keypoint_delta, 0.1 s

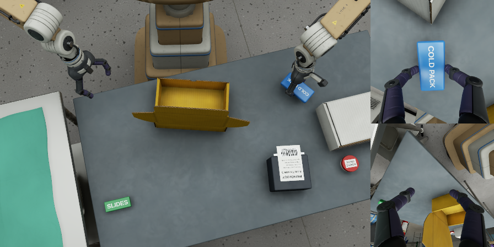R -277 1135 411, 25 96 -15, 57 -1 82, 74, tips 0 -46 146, 0 45 147. L 387 1230 435, 12 99 -12, -66 -1 -75, 51, tips 0 33 146, 0 -34 146. Base. Camera 1280, 0 97 24, 100 0 0

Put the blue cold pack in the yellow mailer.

R501500500497500497502500504t500500500i500501500 L483492496505499512490499486t500488497i500517496 B500500500
